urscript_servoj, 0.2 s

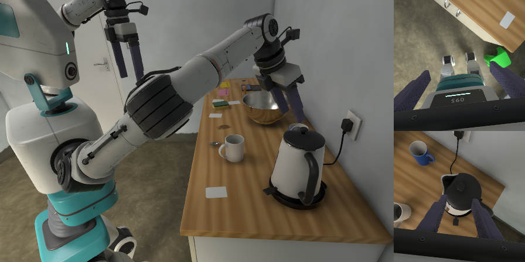R joints -29 135 38 70 -68 78 -152, 577 -462 308, 44 -17 -88, -33 -95 2, 54. L joints 157 0 -107 64 -23 107 -115, 304 -29 402, 0 0 -100, 0 -100 0, 128. Torso joints 346. Camera 22 -748 600, 52 70 -50, 77 -63 -8
servoj([-0.5052, 2.3528, 0.6613, 1.2203, -1.1804, 1.3594, -2.6470]) # right
rq_move(148) # right
servoj([2.7426, -0.0019, -1.8652, 1.1208, -0.4008, 1.8724, -2.0139]) # left
rq_move(0) # left
set_torso([0.346])

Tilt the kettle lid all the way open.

servoj([-0.5106, 2.3328, 0.6223, 1.2956, -1.2723, 1.2133, -2.5261]) # right
servoj([2.7424, -0.0007, -1.8651, 1.1215, -0.4002, 1.8726, -2.0134]) # left
